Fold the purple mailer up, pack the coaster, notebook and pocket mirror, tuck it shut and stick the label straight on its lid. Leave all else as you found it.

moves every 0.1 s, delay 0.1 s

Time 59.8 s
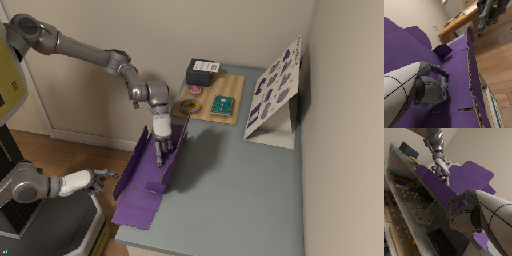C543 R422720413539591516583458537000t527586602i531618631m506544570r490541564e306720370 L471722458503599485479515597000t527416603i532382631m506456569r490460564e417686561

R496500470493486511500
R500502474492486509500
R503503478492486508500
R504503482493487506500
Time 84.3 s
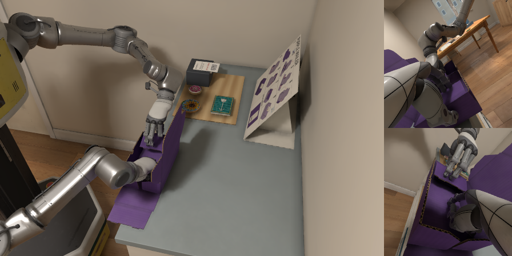C543 R461721425506599510557488581000t527586602i531619631m506544570r490541564e372688352 L464708463492596475525527593051t513483634i526415636m507416635r490457571e427661568

L500513499515499495500t501491499i500504499m500504499
L500510500512500497500t500493499r500499498
L500508501510500497500t500493499i500503500m500504499r500499498
L500506501508500498500t500493499i500503500m500504500
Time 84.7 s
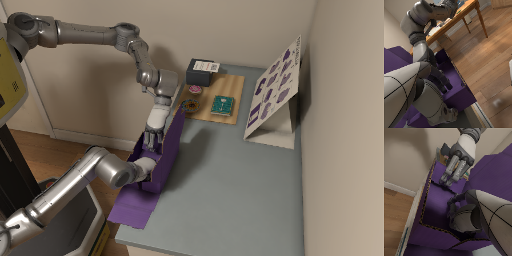C543 R461721425506599510557488581000t527586602i531619631m506544570r490541564e372688352 L465713464499600495526505596041t514477634i526420635m507420634r490456569e431657564

L500503501506500498500t500492499i499504500m500504500r500500498
L501501501t499491499i500504500m500504500
L501500501t499490498i500505499m500505499r500500498
L501499501t499489498i500506499m500506499
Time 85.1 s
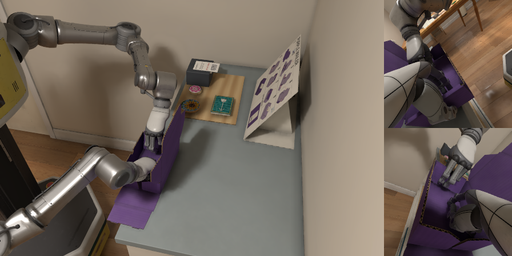C543 R461721425506599510557488581000t527586602i531619631m506544570r490541564e372688352 L465714465501600504526496596033t515473633i525423635m507424634r490456567e432655562

L500498501t499489498i499507499m500506499
Ri498483504 L500498500t499488497i499506499m499506499r499499499
L500497500499500500500t499486497i499506499m499506499
L500497500t499485496i500506499m500506499r500500499
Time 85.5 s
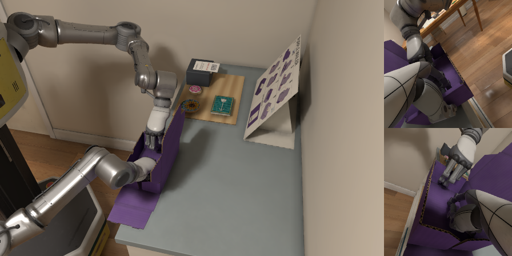C543 R461721425506599510557488581000t527586602i531619631m506544570r490541564e372688352 L465714465501600504526496596025t515470633i525429634m507429634r489455565e432655562

Ri498483505 L500496501499500500500t499483496i500506499r500500499
L500496500t499482495i500506499m500506498
L500496500499500500500t498481494i499507498m500507497r500499499
L500495500t498480493i499509498m499509497
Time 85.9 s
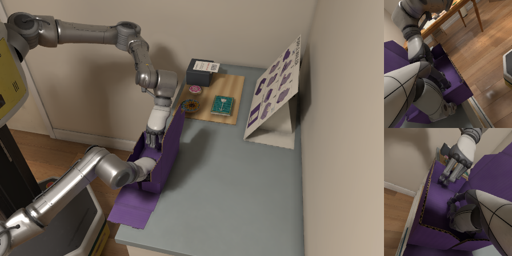C543 R461721425506599510557488581000t527586602i531619631m506544570r490541564e372688352 L466714466501600503526497596019t516467633i525431634m507431634r489455564e431655563

L500495500499500500500t498478493r500500499
L500494500t498478492i499509497m499509497r500500499
L500494500t498476491i499510497m500510496r500500498
L501494500499500500500t498475491i498511497m500511496
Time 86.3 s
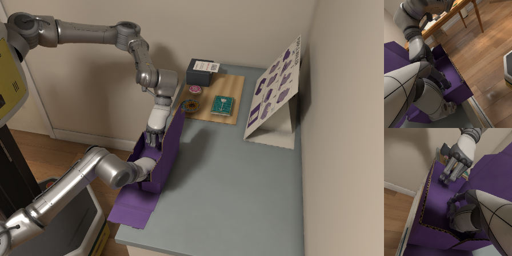C543 R461721425506599510557488581000t527586602i531619631m506544570r490541564e372688352 L466713466500600502526498596017t516466634i525432635m506432634r489454563e431655564

L501495501t498474490i498511497
L500494501t498473490i498511497m499511496r500499499
L500494500500500500500t498473489i499511496m499511495
L500494500t497474489i499511496m500511495
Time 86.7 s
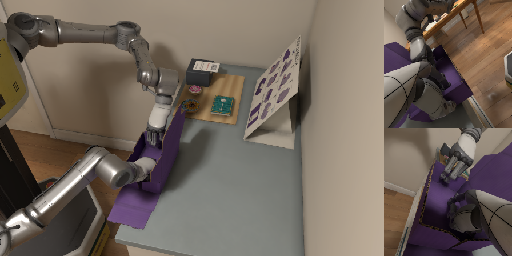C543 R461721425506599510557488581000t527586602i531618631m506544570r490541564e372688352 L466713467500600501526499597011t516463633i525436634m507436634r489454561e431655564

Ri497484505 Lt497474489m500510496
Lt496476490
Lt496476490
Lt495475489i498509497
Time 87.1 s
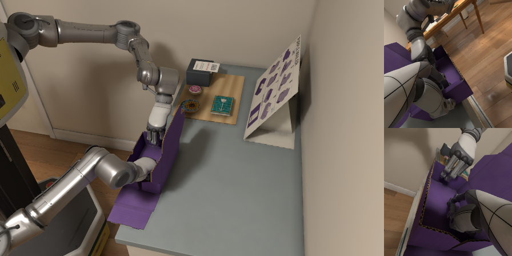C543 R461721425506599510557488581000t527586602i531618632m506544570r490541564e372688352 L466712467500600500526500597004t517459633i525439634m507439633r489453561e431655565

Ri498485504 Lt495475489m499509496
Lt495475489
Ri498486504 L499497499499500500500t493479491i499507498m500507497
L500500499497500501500t493484494i500505499m500505499e500500500
L500502500496500501500t494487495i500503499m500503499
Ri498486503 L500505500496500501500t495490497i500501500m500502500
Ri498487503 L500507500495500501500t495491497m500501499
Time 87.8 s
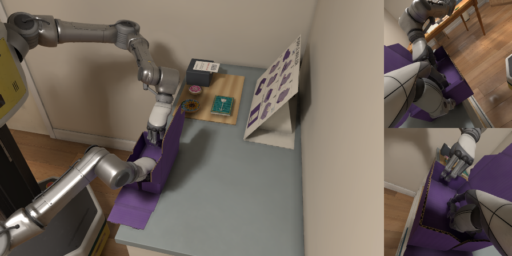C543 R461721425506599510557488581000t527586602i531618632m506544570r490541564e372688352 L466712467499600497526503596005t517460633i525439634m507439634r489453561e430655565

L500510500495500502500t496492498i500501500m500501500
Ri499487504 L500511501495500502500t496493498
L499511500496500502500t496494498i500500499m500501500
L499512501497500502500t496493498i500499500
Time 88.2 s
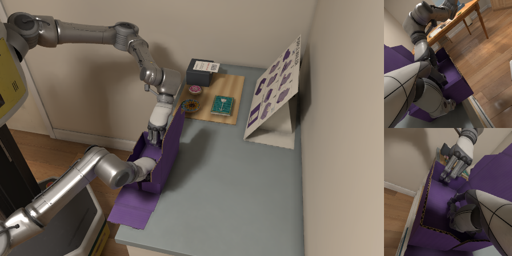C543 R461721425506599510557488581000t527586602i530618631m506544570r490541564e372688352 L466713467498599490526510596006t517461634i526439635m507439634r489453560e429658567

L499512501498500502500t497493498i499501500m500499500
L499511501t501493498m499501499
Lt501493498
Lm500501500r500501501
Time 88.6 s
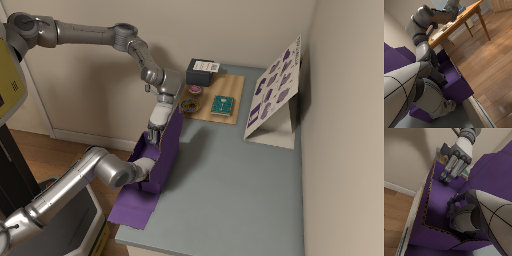C543 R460721425506599510557488581000t527586602i531619631m506544570r490541564e372688352 L467714467498599486527514595007t516462634i525439635m507439634r489453560e428659568

Lt501493498
Lt501493498
R499508500 Lr500501502
R500504501i499485504 Lt501493499
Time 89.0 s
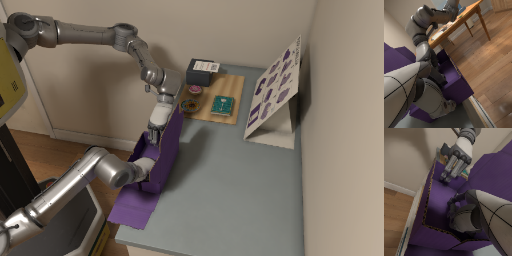C543 R460721425506599510557488581000t527586602i531619631m506544570r490541564e372688352 L467714467499599486527514595007t516463634i525439635m507439634r489453560e428659568

R500496501
R497482498496501502500
R491469492497503501500 Lt501493498
R484461485499504500500i501504499 Lt501493498
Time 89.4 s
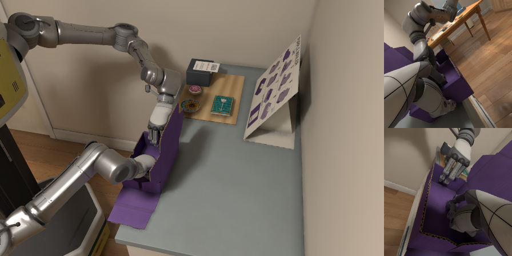C543 R460716424505600507558491581000t527586602i530605635m506544570r490541564e374686352 L467714467499599486527514595007t516462634i525439635m507439634r489453560e428659568

R477461478501506499500i501511497 L498509501502499503500t501493498
R472466470503507498500i501512497 L498504500504499502500t500493498
R468474466504508497500i500508498e459498472 L498499500506499501500t500493498
R464483465505509496500 L498496499506500501500t500494498
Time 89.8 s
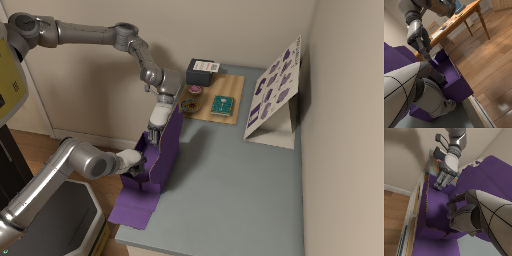C543 R451701415509599509565488575000t527586602i531616632m506544570r490541564e367682342 L467714467499599489526511596007t517462634i525439635m507439634r489453561e428659568

R460491467506510495500 L498494499505500501500t500496499i500501500
R457501470506510494500 L497496500504500500500t500499500i500501500m500501500r500500499
R455510473506510493500 L498497500503500499500t500501500i500500499m500500499
R453517476506510492500 L498498500503500499500t500502500m500499500
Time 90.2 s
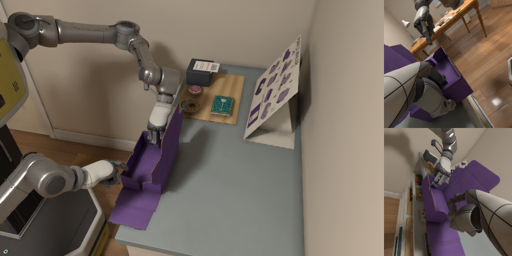C543 R435699402518597515573476564000t527586602i531618631m506544570r490541564e343684332 L466712467499600495526505596007t517462634i525438635m507438635r489454561e430656566

R454521478507511491500e416522508 Lt500500499i500501500m500501500
R458524482507511491500e419525519 L499499500502500500500t500499500i500500501m500500501
R463525486506511491500e425526529 L499497501502500500500t500502500i500497500m500497500
R470526492506511489500 L499490501502500499500t499507500i500493500m500493500r500501502
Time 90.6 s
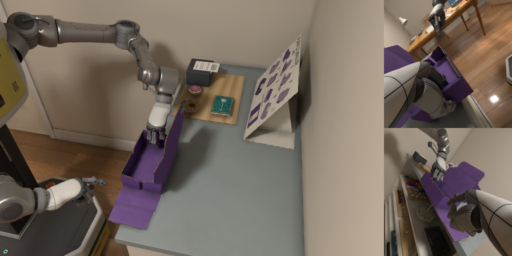C543 R418707394533592520578461549000t527586602i531618631m506544570r490541564e310692334 L466712466499600498526502597009t516463634i525437635m507438635r489454560e430655565

R476528498506511488500 L498483501t500502500i500498500m500498500r500501504
R482530505505512488500 L497475501t499503500i500496500m500496500r500501506
R487530509505512487500 L497473496501499500500t500502500i500497500m500497500r500501506
R490531512505512487500 L498478480500495500500t499506500i500493500m500493500r500501505
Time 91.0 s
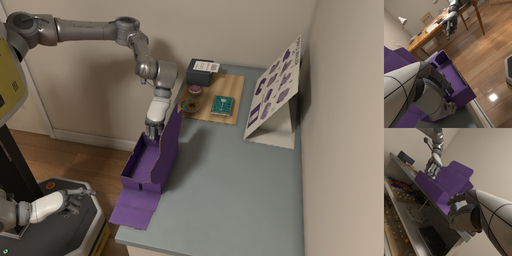C543 R410718394551583521577445533000t527586602i531618631m506544570r490541564e284704353 L465704467500600500526500597019t516467634i525432635m507432635r489455566e431651566

R492529512504511488500 L499489465500491500500i501494500m500494500r500501504
R495522510503508490500 L499505457500490500500e511506470
R496514507502505494500 L499519460500491500500e508512471
R498506503501503497500 L498535469500493500500t500501500r500500501e503521476
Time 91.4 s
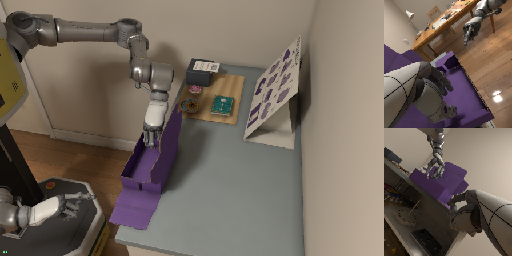C543 R408727398566573518570432520000t527586602i531618631m506544570r490541564e272713377 L465702453500600501515499599030t515473634i526426635m507426635r489456570e435650558

L497541480499495500500
L497534491
L498522498
L499514501
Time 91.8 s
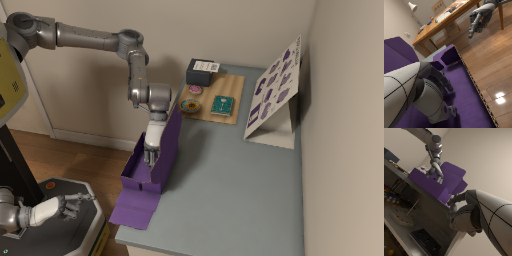C543 R408728398567572517570431518000t527586602i531618631m506544570r490541564e271714381 L465716445499600500509500600031t515473634i526426635m507426635r489456571e435658550

L499510501
L499509501
Lt500501500i500499500
Lt500497500i499501500m500501500r500500499
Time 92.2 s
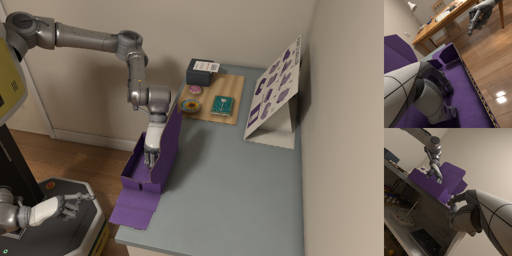C543 R408728398567572517570431518000t527586602i531618631m506544570r490541564e271714381 L465717445500600500509500600032t515474634i526426635m507426635r489456571e435659550

Lt500493499i499502500m500503499r500500497
Lt500493499
Lt500493499r500500497
Lt500493499r500500497
hold
